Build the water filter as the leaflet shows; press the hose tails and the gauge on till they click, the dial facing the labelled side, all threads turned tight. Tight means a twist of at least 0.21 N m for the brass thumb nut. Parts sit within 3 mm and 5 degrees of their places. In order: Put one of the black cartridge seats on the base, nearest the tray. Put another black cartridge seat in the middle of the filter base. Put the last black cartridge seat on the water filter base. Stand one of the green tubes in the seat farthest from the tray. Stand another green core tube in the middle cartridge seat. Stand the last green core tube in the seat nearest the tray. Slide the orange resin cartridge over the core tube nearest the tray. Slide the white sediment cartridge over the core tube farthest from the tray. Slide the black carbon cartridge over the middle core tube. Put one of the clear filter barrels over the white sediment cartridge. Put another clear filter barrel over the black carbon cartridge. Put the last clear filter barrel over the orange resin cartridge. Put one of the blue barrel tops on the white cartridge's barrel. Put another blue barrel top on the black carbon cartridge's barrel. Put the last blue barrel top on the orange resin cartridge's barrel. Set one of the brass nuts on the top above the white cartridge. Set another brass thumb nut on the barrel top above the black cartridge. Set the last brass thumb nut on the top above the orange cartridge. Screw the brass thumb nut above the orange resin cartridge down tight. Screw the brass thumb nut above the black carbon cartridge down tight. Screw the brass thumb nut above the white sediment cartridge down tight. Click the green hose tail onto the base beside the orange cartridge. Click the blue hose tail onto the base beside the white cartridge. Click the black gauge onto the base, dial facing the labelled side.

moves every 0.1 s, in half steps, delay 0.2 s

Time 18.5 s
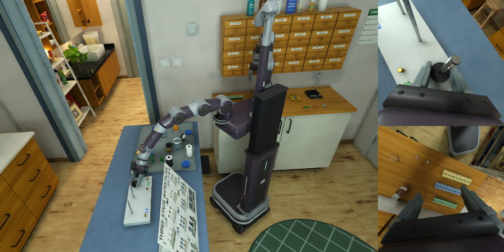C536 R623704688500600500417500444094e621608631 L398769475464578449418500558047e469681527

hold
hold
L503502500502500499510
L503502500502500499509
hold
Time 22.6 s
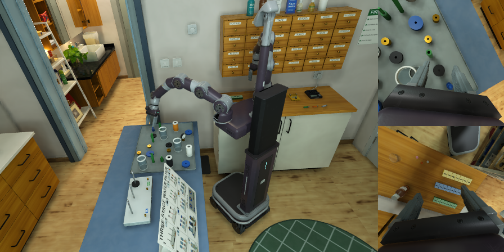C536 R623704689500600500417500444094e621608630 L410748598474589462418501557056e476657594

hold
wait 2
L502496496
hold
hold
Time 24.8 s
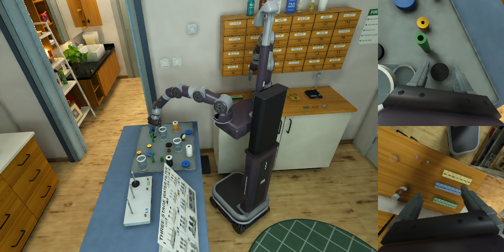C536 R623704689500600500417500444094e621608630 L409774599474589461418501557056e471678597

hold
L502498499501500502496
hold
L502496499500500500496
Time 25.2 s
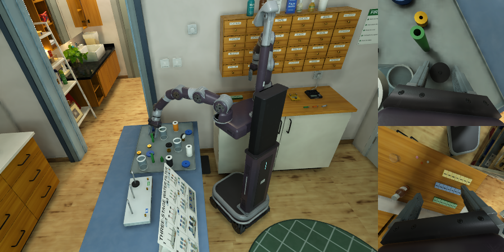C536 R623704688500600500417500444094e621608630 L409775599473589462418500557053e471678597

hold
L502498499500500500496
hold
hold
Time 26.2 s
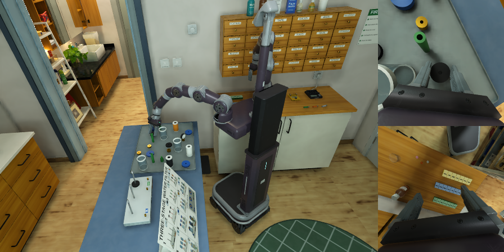C536 R623704689500600500417500444094e621608630 L410765601472589463420500560047e473669597

L506428557499532498500
L504446561499536498500
L505460563500536500500
L505470563500536500500
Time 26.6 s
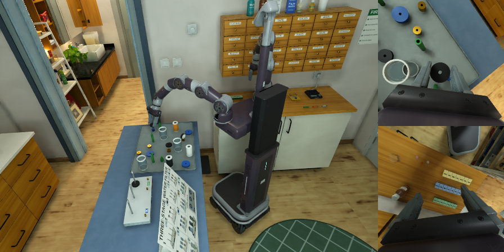C536 R623704689500600500417500444094e621608631 L410749612465589470436501577047e479657600

L507478561500538500500
L507480561503538500500
L507482561502536499500
L507480561500536500500
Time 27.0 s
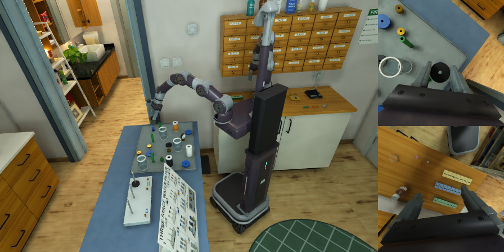C536 R623704689500600500417500444094e621608630 L411745624458589479457501590047e483654603

L507480561501536502500
L508482563503538500500
L507482561502538499500
L509482560500536500500
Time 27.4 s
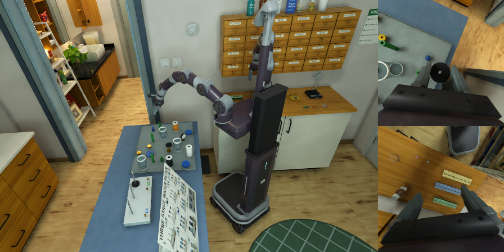C536 R623704689500600500417500444094e621608630 L412741638454589492483500598047e485653606

L508482563500536500500
L508480563500536500500
L509480560503536500500
L509484550503532500500
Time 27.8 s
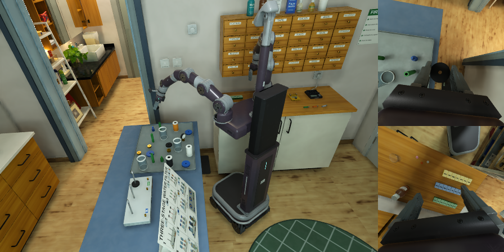C536 R623704689500600500417500444094e621608630 L414738652454589504510501599047e487654609

L506488540502524499500
L504492522500514500500
L502496506
hold
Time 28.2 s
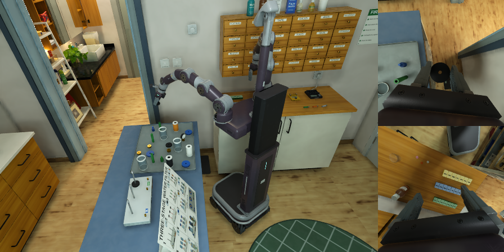C536 R623704689500600500417500444094e621608630 L415735663456589514532501595047e487656611

hold
B500500503
B498501514
B496503528
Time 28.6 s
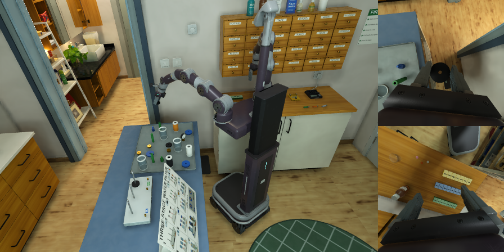C536 R623704689500600500418500443094e621608630 L415735662456589514532501595047e487655610

B494505542
B492506554
B490507564
B490507570
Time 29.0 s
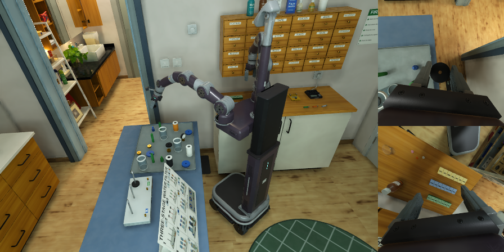C536 R609704689500600500425500434094e614608631 L406735638455589509520501598047e484655595

B490507572
B490507571
B490507567
B491506560
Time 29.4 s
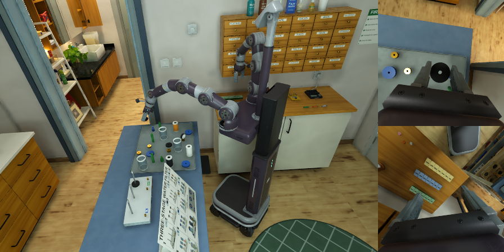C536 R585704685500600500440500420094e601608629 L396735592454589499499500600047e482655567

B493505548
B495504536
B497502521
B500501510
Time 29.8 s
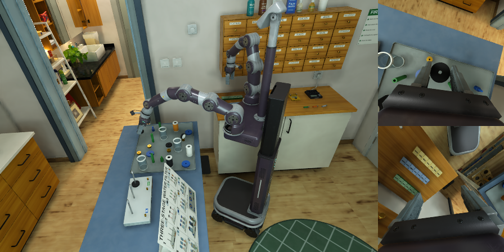C536 R567704678500600500454500411094e593608627 L396735557455589492483500599047e484655547

B503503512
B507506524
B511510539
B514514552
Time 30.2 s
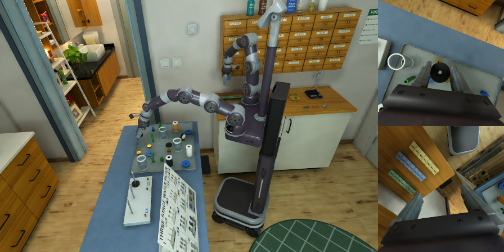C536 R561704678499600500458500409094e588608626 L395734549455589489479501598047e483656541

L498502494 B516516561
B518518568
B519519572
B519519572
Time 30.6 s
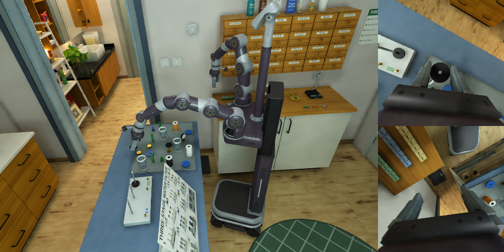C536 R527704665500600500477500403094e568608621 L391735505458589481459501591047e480656519

B518518569
B516516562
B513513552
B510510539
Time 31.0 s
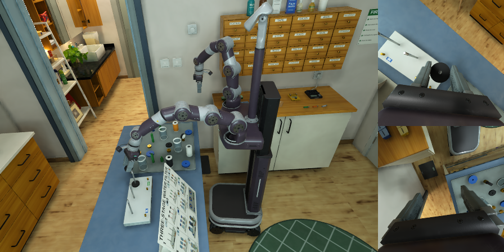C536 R501704648500600500495500400094e546608611 L395735467462589474444500583047e481655493

B507507525
B503503511
hold
hold
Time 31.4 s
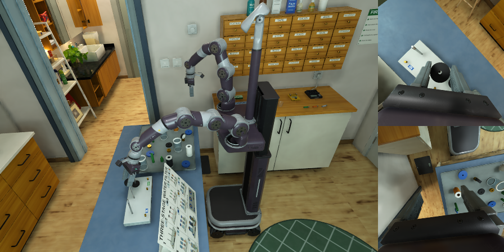C536 R490704639500600500503500400094e538608606 L400735449464589471437500578047e483655483

hold
hold
hold
hold
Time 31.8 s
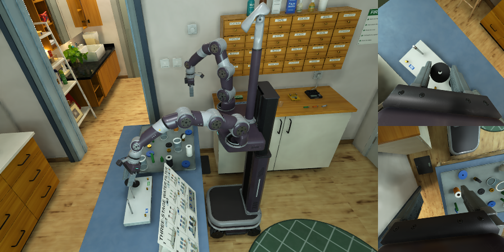C536 R490704640500600500503500400094e538608606 L400735450465589471437501578047e483655483

hold
hold
L502508503
L501516504
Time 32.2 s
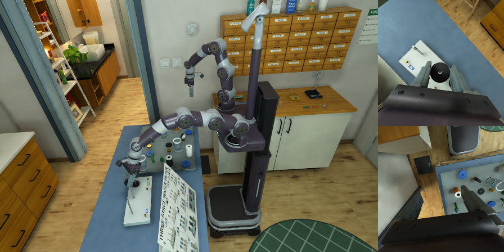C536 R490704640499600500503500400094e538608606 L400735450464589471437500578047e483655483

L501512504
hold
L503498500
hold
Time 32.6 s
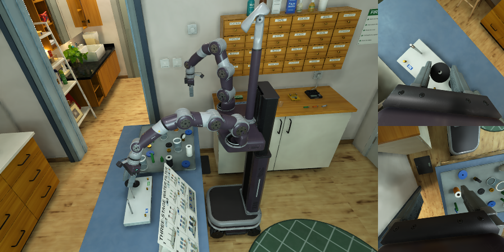C536 R490704640500600500503500400094e538608606 L400737451464589471437500578047e482657483

hold
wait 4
L503504498
L502508496
L502512496
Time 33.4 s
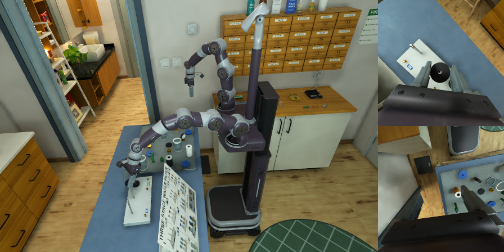C536 R490704640499600500503500400094e538608606 L400738451464589471437501578047e482657483

L502512499
hold
hold
hold
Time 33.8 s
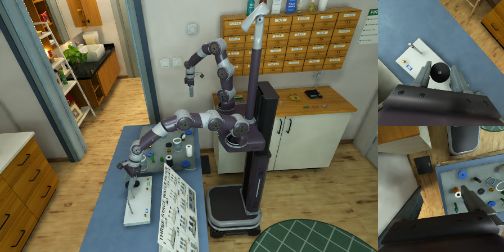C536 R490704639500600500503500400094e538608606 L400740450465589471437500578047e481659483

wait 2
L503520500
L503542500
L502554499
L502556499
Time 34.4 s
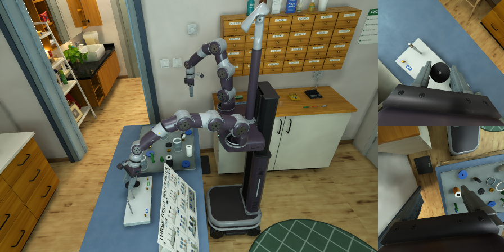C536 R490704640499600500503500400094e538608606 L400743450465589471437501578047e480662482

L503558500
L503556500500500500506
L503556500
L502554499
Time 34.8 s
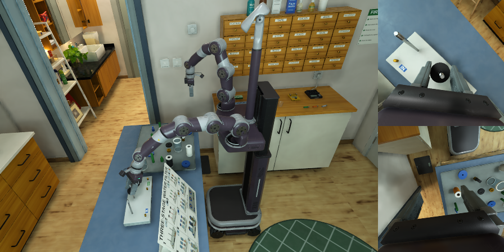C536 R490704640499600500503500400094e538608606 L400758450465589471437501578047e478671482

L500546500500500503500
L501536502
L503518500
L503506500500500500506
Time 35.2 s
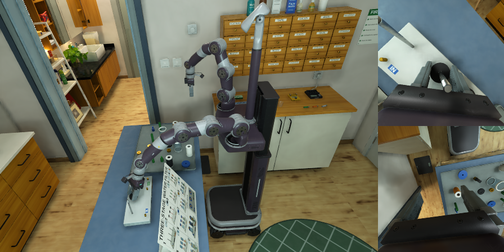C536 R490704639499600500503500400094e538608606 L400768450464589471437500578046e477679482

L503500500
hold
L503500500500500500506
hold
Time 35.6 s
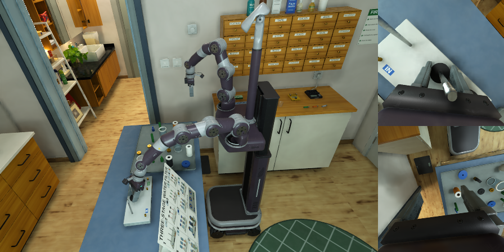C536 R490704640499600500503500400094e538608606 L400769450464589470437500578046e477680482

hold
L503500500500500500510
hold
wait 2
L502486499
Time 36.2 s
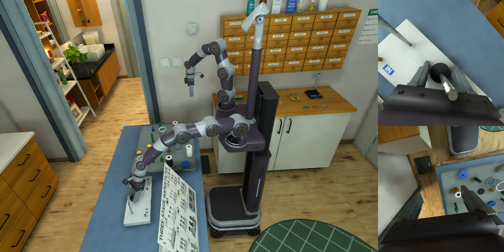C536 R490704640499600500503500400094e538608606 L400769450464589471437500578056e477680482

L503460500
L503428500
L503406500
L505396507
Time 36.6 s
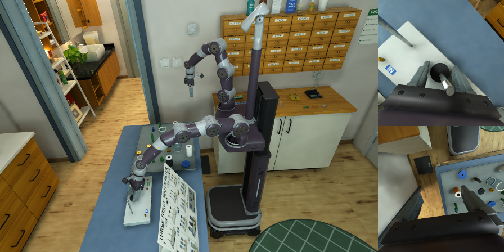C536 R490704639500600500503500400094e538608606 L400761450464589470437500578056e478673482

L509398516
L516410533
L522428551498498501500
L527452569498496501500
